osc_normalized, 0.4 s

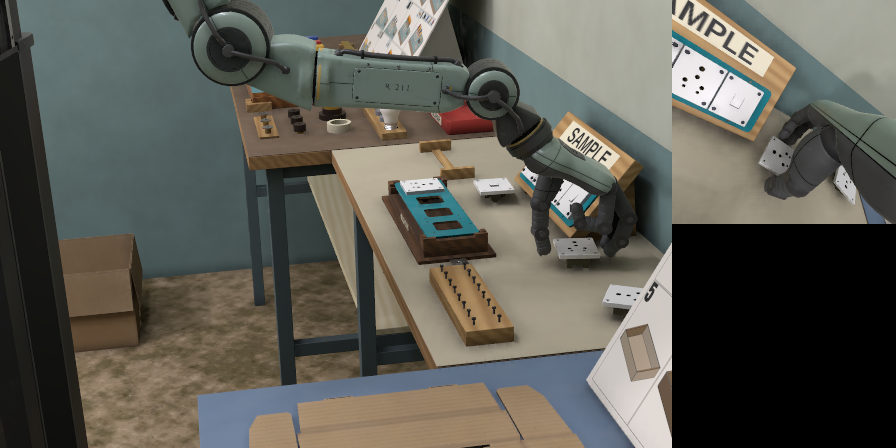R 703 66 32, 0 0 -100, 100 6 0, 70, tips 19 11 149, 31 100 150, 9 101 150, -13 49 79. Base. Camera 528 -1388 619, -10 93 -36, 99 9 -4

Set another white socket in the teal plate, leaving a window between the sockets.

[0.000, 0.000, 0.000, 0.000, 0.000, 0.000, 0.03, 0.000, 0.046, 0.000, 0.000, -0.039, 0.000, 0.000, -0.043, 0.000, 0.000, 0.000, 0.000, 0.000, 0.000, 0.000]
